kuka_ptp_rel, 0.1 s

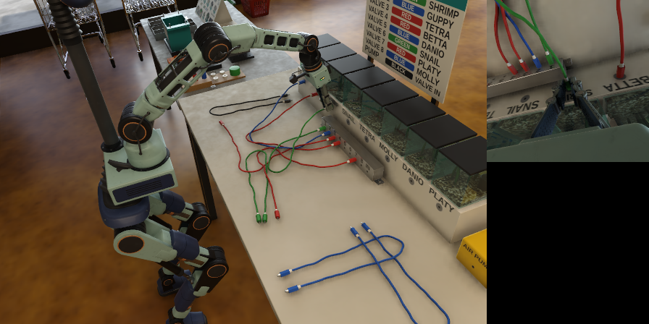R joints 15 47 29 71 -28 50 17, 723 11 102, 32 0 -95, -1 100 -1, 13. Torso joints 271. Base. Camera 72 -1158 929, 19 75 -63, 94 -33 -10

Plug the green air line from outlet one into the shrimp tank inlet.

GRIP(28.5)
